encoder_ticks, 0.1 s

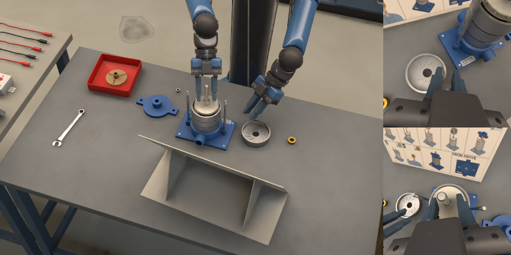R joints -30 -5 97 -9 -53 13, 494 -4 168, 60 21 -77, 34 -94 1, 38. L joints 1 -14 88 34 -46 -56, 436 132 72, 51 -39 -77, -60 -80 0, 21. Torso joints 845. Base. Camera 1539 325 1426, -57 -21 -79, -32 95 -1
1702,1992,3153,1950,1442,2198,38,2057,1888,3047,2431,1529,1412,21,845,0,0,2048

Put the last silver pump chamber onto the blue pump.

1698,1957,3240,1954,1383,2192,38,2049,1915,2970,2457,1574,1379,21,845,0,0,2048
